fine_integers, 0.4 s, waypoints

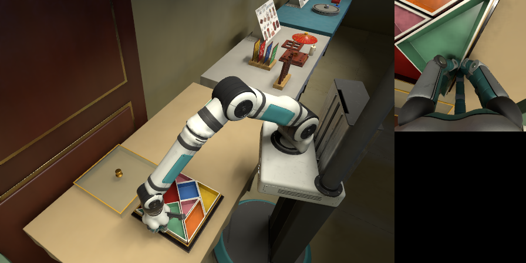R 507 334 828, -3 -8 -100, 79 61 -7, 3, tips 0 -12 145, 8 -2 147, 4 6 148, -5 7 148, -11 -5 145. Base. Camera 285 783 1805, 14 -71 -69, -98 -21 2
50720,33367,82773,13701,28097,-1385,292,0,-1238,14465,825,-193,14680,397,630,14775,-533,670,14838,-1058,-549,14509,0,0,0

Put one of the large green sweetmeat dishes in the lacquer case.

50622,33353,82762,13701,28093,-1269,3,0,-1248,14470,791,-239,14687,414,603,14737,-536,635,14795,-1062,-557,14513,-3,-24,1
